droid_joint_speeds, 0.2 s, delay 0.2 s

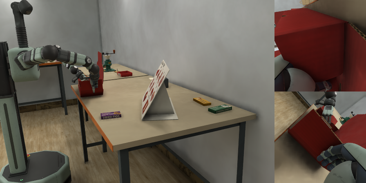R joints 115 59 48 92 30 -45 -121, 484 -249 81, 1 17 -98, 13 98 17, 60, tips 13 3 104, 18 75 105, 3 76 105, -11 76 102. L joints 100 53 46 117 -6 11 -153, 506 118 30, 72 -9 -69, 7 100 -6, 0, tips 13 -34 104, 18 -44 106, 4 -44 104, -10 -44 102. Torso joints 657. Base. Camera 279 -1932 470, 29 93 -25, 95 -31 -5

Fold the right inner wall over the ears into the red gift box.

[0.01, -0.08, 0.14, 0.13, -0.08, 0.10, 0.21, 0.26, 0.000, 0.000, 0.000, 0.000, 0.000, 0.000, 0.000, 0.000, 0.000, 0.000, 0.000, 0.000, 0.00, 0.00, 0.00, 0.00, 0.00, 0.00, 0.00, 1.00, 0.000, 0.000, 0.000, 0.000, 0.000, 0.000, 0.000, 0.000, 0.000, 0.000, 0.000, 0.000, 0.000, 0.000, 0.000, 0.00]
